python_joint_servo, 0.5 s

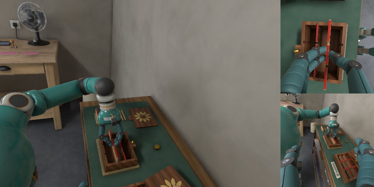R joints 29 68 77 144 -40 76 -100, 243 -207 1121, 36 88 -29, 92 -28 28, 126, tips 0 -75 146, 12 74 147, -12 74 147. L joints 98 61 -36 123 -83 96 -96, 438 84 937, 10 -32 -94, -99 -3 -10, 0, tips 0 9 145, 12 -7 146, -12 -7 146. Torso joints 347. Base. Camera 311 -433 1481, 34 80 -50, 94 -33 11
right.servo_j([0.507, 1.192, 1.340, 2.511, -0.690, 1.322, -1.751])
right.gripper.move(0.126)
right.move_thumb(0.000, -0.075, 0.146)
right.move_index(0.012, 0.074, 0.147)
right.move_middle(-0.012, 0.074, 0.147)
left.servo_j([1.711, 1.068, -0.635, 2.143, -1.452, 1.681, -1.674])
left.gripper.move(0.000)
left.move_thumb(0.000, 0.009, 0.145)
left.move_index(0.012, -0.007, 0.146)
left.move_middle(-0.012, -0.007, 0.146)
torso.move(0.347)
base.move(0.000, 0.000, 0.000)

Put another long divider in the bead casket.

left.servo_j([1.676, 1.085, -0.617, 2.157, -1.455, 1.652, -1.690])
left.move_thumb(0.000, -0.011, 0.134)
left.move_index(0.012, 0.009, 0.139)
left.move_middle(-0.012, 0.009, 0.138)
